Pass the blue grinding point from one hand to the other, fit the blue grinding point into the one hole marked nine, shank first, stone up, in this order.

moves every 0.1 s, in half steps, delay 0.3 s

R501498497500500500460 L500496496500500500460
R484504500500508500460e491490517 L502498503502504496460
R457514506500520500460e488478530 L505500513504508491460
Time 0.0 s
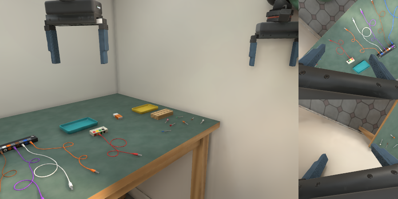C516 R597521414500600500401500516110e673512324 L458513368500600500401500516110e372458276

R426526513500532500460e479464547 L508502525507514484460
R403534517500542500460e473450560 L509504534508518479460
R392540517501548502469e462444566 L509504539510520478460
R387540518501550502500e435468555 L512502540512520477460
R390540518501552502500e404502538 L513502539511522475463
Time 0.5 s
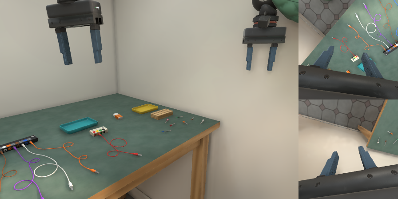C516 R585525416501600500405501532040e671508329 L459514372509600503403508523070e372460275

R502504496500502500500 L502492483498494508500
L496490465
R500500496500500500500
R501496497
L498496497
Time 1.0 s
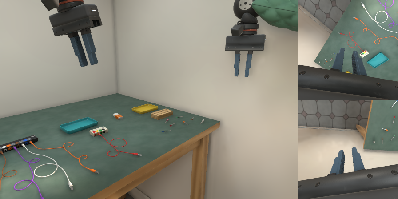C516 R575530418501600499412501547020e668502336 L460514377517598505406515531021e374465274

R487500510505504504500 L497498499501502497500
R459510533514512512500 L502500508503506494500
R429522553520526514500e436516514 L506500518505510488500
R407536555515542498500e394508532 L509502527506514483500
R406544537505548485500e373504537 L509502532507516480500
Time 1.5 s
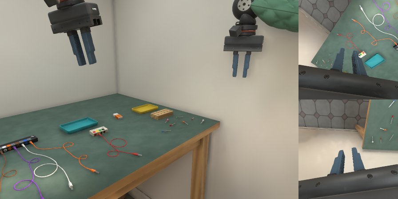C516 R573530420499600502413498549020e667502336 L460514377518598506406515531021e373463274

R422540509497540490500e396510520 L508504533508518479500
R438538490494534501500e419518504 L509502532509518481500
R438544481491536505500 L513500527509518481500
R427556478490538506500 L515500529508518479500
R422558486492538507500 L510506529508518479500
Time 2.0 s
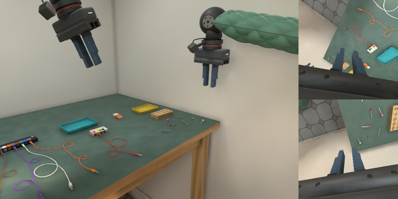C516 R551541429503600507435497576020e644506341 L461516386535593507415528545021e376470274

R418564495496536505500 L508512533508518479500
R421562504498530501500e403500501 L509518534508518479500
R431560508500526500500e412492505 L509518534509516481500
R447544508503520501500 L508512525507512484500
R465528504503514501500 L508506514506508490500
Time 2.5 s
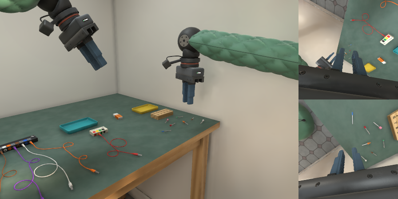C516 R531557426500600499463501593020e622513337 L464519395553584506431539561021e380480276

R488508500
hold
hold
R502498499
hold
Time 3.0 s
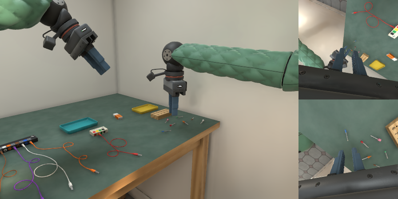C516 R520566428500600500476500597020e609513337 L465522400562578505441542569021e385489279

L499498498
R502494499
L500494496
hold
R502496496
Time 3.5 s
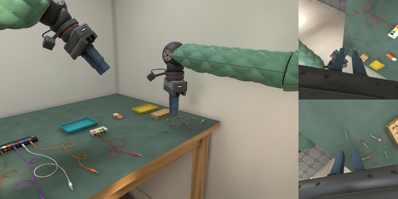C516 R520567428500600500476500597020e609513337 L465522400562578505441542568021e385489279

hold
R501498497
R498520497
R492548495
R490564494500502500500
R490562494
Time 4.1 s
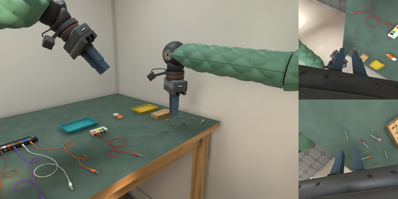C516 R520566428500600500476500597020e609513337 L465522400562578505441542568021e385488279

R494544494
R500524496
hold
R501498497
hold
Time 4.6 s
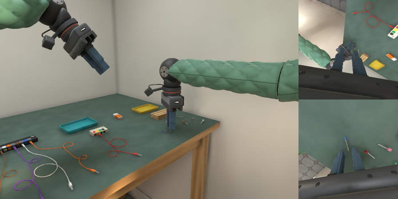C516 R518581428500600500477501597020e604515334 L465522400562578505441542568021e385488279

hold
hold
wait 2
R502494496
hold
hold
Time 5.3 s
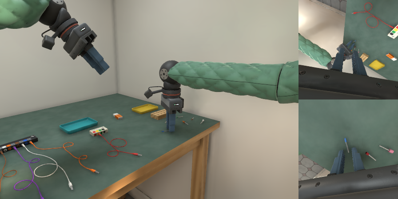C516 R518582428500600500477500597020e603515334 L465522400562578505441542568021e385488279

hold
R502498496
R502502496e485486511
R503508498
R502508499
R501508497
R501508497
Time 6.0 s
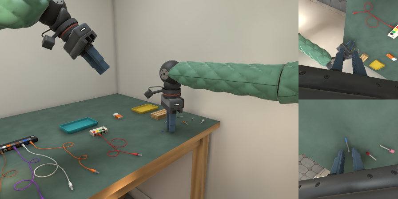C516 R518583427500600500477500597020e604515334 L465522400562578505441542568021e385488279

R502496496
hold
R502496499
hold
hold
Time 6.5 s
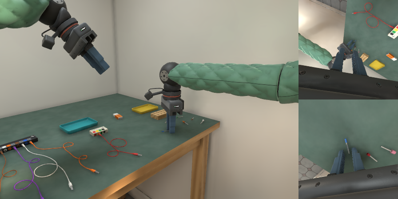C516 R518584427500600500477500597020e603515334 L465522400562578505441542568021e385488279

hold
R501496497501500502480
hold
hold
hold
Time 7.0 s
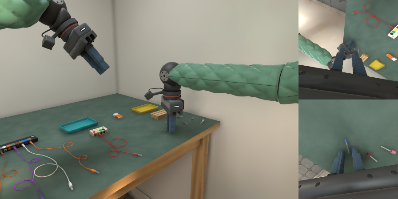C516 R518584428500600500477500597020e604515334 L465522400562578505441542568021e385488279

hold
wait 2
R502468499501506506500 L518502510
R500440500504512511500 L537510527
R505432509508518521500 L555518542
R509442516508524530500 L563522551
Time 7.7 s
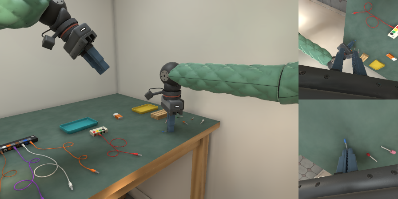C516 R518584428499600500477500597001e604516334 L465522400562578505441542568021e385488279

R511460519510530536500e526524478 L566522554
R506470518512534540500 L569524554
R506478518513534539500 L565524552
R506478518514534540500 L564524553
R508478521514534540500 L564522553
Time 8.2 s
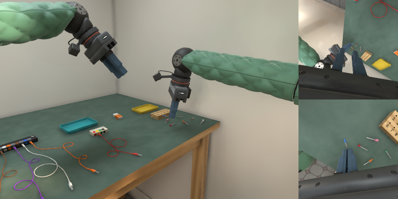C516 R519570431479597509497490599001e613521329 L479527412562578505441543568021e395498293

R511480523514534540500 L566522554
R514478524514534540500 L567524555
R514478524514534540500e490530452 L566524554
R514476524514534540500 L567524555
R517474525514534540500 L567524555
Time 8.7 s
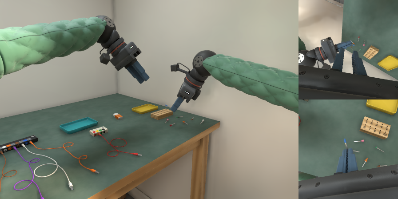C516 R521565437452582530532484593001e617533314 L496534427562578505441543568021e410508309

R517474525514534540500 L566522554
R518476522513534539500 L563522551
R515480517512528532500 L552518541
R512486512509520523500e475506482 L539512531
R508490505505512513500 L520504514
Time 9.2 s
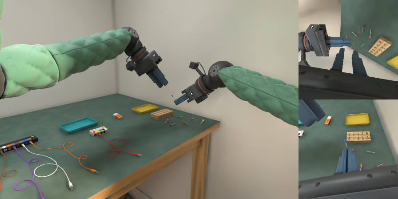C516 R525559444440557556564492577001e612542299 L514542442562578505441543568021e428513324

hold
R501496497
hold
hold
L502496499
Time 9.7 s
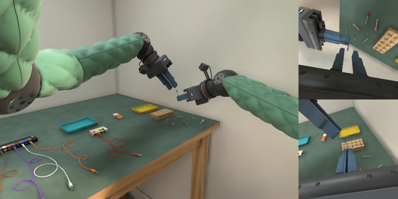C516 R527556447441542569576500565001e607545292 L522545449562578505441542568021e436515331

hold
R499496498 L503496498
hold
hold
hold
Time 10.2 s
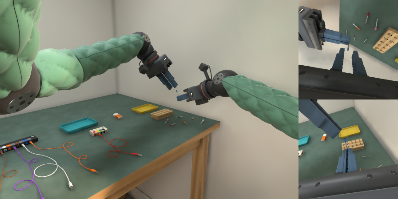C516 R527557447441542569576500565001e607545292 L522545449562578505441542568021e436515331

L509506499
L518516499497500499500
L522520498
L521518499
L515514498
L510508497
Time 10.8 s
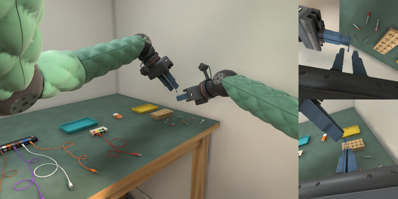C516 R527556447441542569576500565001e607545292 L524547449562578505441543568021e438515331

L505500497500500500500
hold
R501496497
hold
L501496497500500500479
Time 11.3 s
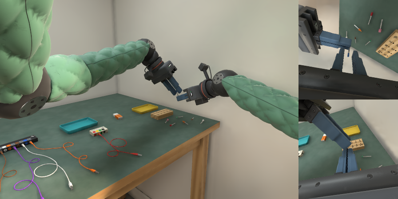C516 R527556447441542569576500565001e607545292 L527551449562578504441544568021e441517332

hold
hold
L502498499
hold
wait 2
R501496497500500500540
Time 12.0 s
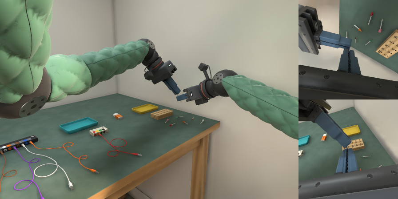C516 R527557447441542569576500565002e607545292 L527551450562578504441544568003e441517332

R501496497500500500540
R501496497501498502540
R502496496501498502540
R503496498500500500533
hold
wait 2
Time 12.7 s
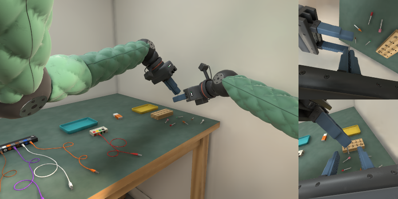C516 R527557447440542568576500566065e607545292 L527551450562578504441544568003e441517332

hold
R502496496
R507492491
R513488483
R516488484501500502500 L497500506505500504500
R508494493505500504500 L492508521511500510500
R502502503510500508500 L483516538518500515500
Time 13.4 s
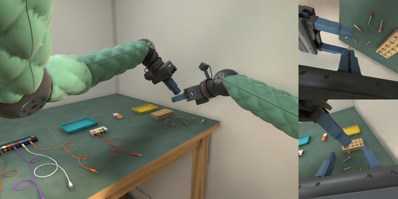C516 R528556446441542569576500565064e607545291 L527551450562578504441544568003e441517332

R499506510512500509500 L478524553524500521500
R500506512513500511500 L474528559528500523500
R500504512513500511500 L475528561530500527500
R501504509512498512500 L476530554528498523500
R501502509514498512500 L481536546523498519500
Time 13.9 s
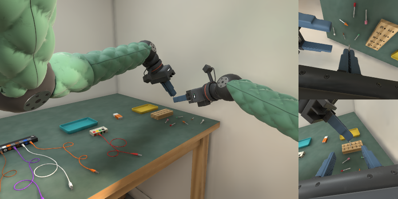C516 R529556447438534571576500565064e610546290 L523556459552584515437526573003e441515335

R502502508513500511500e544484539 L484544532515500514500
R503502505509500507500e536484537 L495548515509500507500
R502500503505500504500 L499536503
L501516497
hold
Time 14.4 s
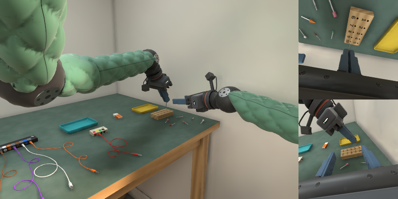C516 R529558450436519574575500566064e619544294 L517567472538587532435501576003e445514338

hold
hold
hold
R502494496
hold
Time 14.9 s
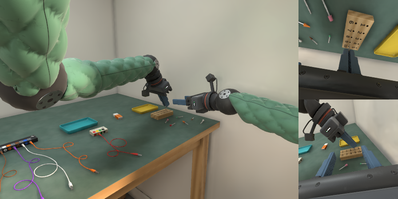C516 R529559451435518574575500566064e621544296 L517571472538587533434500576003e446515338

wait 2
L501498497
L502504499
L503506498
L502504496
L502502496
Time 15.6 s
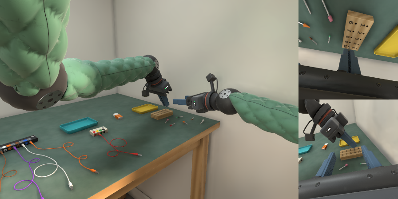C516 R529559451435518574575500566064e621544296 L517572472538587533434500576003e446515338

L502502499
hold
L500496500501500502500
L499498498
L500500496
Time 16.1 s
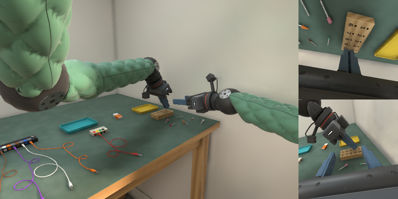C516 R529559451435518574575500566064e621544296 L517574472538587533434500576003e447516338

L501502495
L501500495
L502502496
L503502498
L503502498
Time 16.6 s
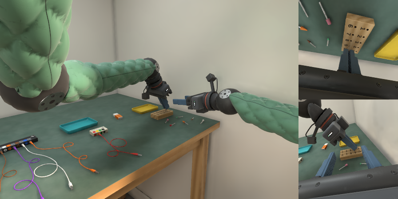C516 R529559451435518574575500566064e621544296 L517574472537587533434500576003e447516337

L502502499
L502502499
L501502497
L501504497
L501506497
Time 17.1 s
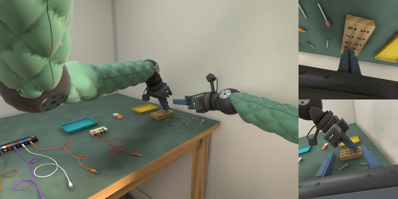C516 R529559451435518574575500566064e621544296 L517576472537587533434500576003e447516337

hold
L501504497498500501500
hold
R501496497
hold
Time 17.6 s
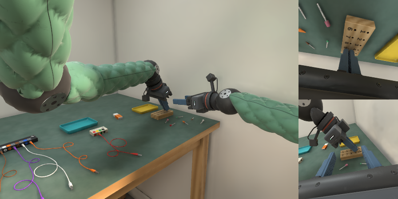C516 R529559450435518574575500566064e622543296 L517576472538586533434500576003e448516337

hold
L501498497500500500522
hold
hold
L501490495
L498476492
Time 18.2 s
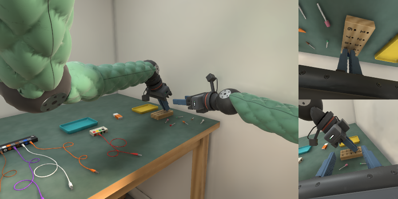C516 R529559451435518574575500566064e621544296 L517576472538587533435500576018e448516338

L494458490
L490434487
L484416484
L484412484
L486420485
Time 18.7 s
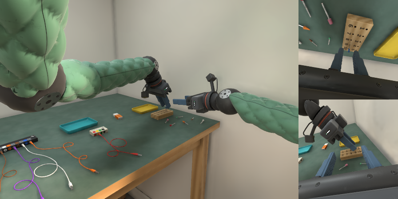C516 R529559450435518574575500566064e621544296 L516569471538587533434500575025e444515336

L490436487
L493456492
L499476494
hold
hold
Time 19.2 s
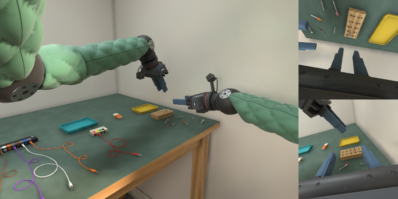C516 R529559450435518574575500566064e622544296 L512552468538587533434500575025e436511336

hold
hold
hold
hold
hold
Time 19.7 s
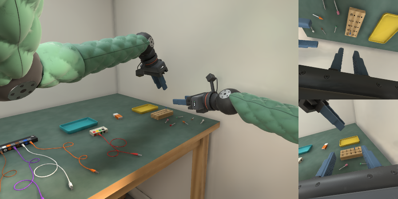C516 R529559451435518574575500566064e622544296 L512550468538587533434500576025e435510336

hold
hold
hold
hold
hold
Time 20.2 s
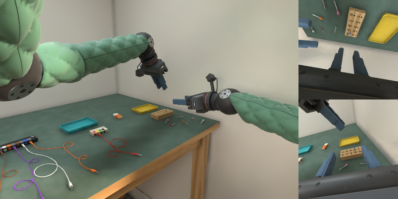C516 R529559450435518574575500566064e622544296 L512550468538587533434500576025e435510336

done
